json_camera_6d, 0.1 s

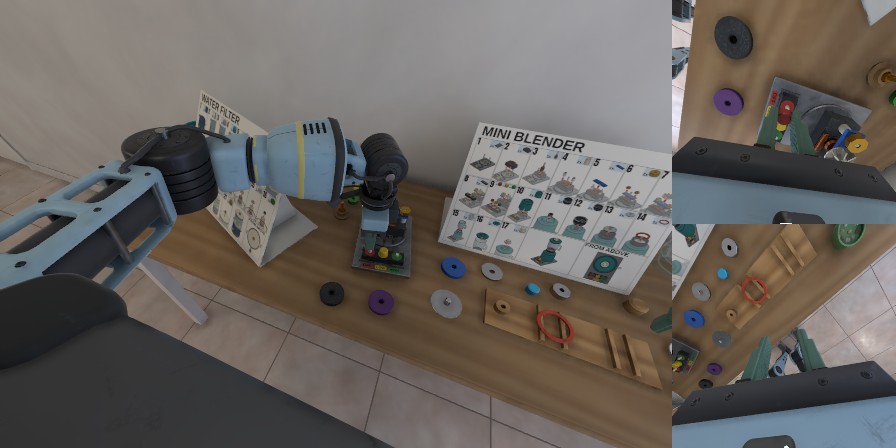R 440 143 328, 0 66 75, 61 59 -52, 38. L 76 36 591, -1 67 74, 12 -73 67, 17. Base. Head 22 48. Camera 554, 0 -67 -74
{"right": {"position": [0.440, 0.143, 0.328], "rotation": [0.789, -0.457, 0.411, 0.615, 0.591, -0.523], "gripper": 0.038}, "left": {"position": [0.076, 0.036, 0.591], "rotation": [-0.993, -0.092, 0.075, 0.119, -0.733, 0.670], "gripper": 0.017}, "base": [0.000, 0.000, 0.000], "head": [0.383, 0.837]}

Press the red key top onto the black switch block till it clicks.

{"right": {"position": [0.440, 0.143, 0.328], "rotation": [0.789, -0.457, 0.411, 0.615, 0.591, -0.522], "gripper": 0.038}, "left": {"position": [0.080, 0.038, 0.599], "rotation": [-0.992, -0.090, 0.083, 0.122, -0.738, 0.663], "gripper": 0.000}, "base": [0.000, 0.000, 0.000], "head": [0.383, 0.836]}
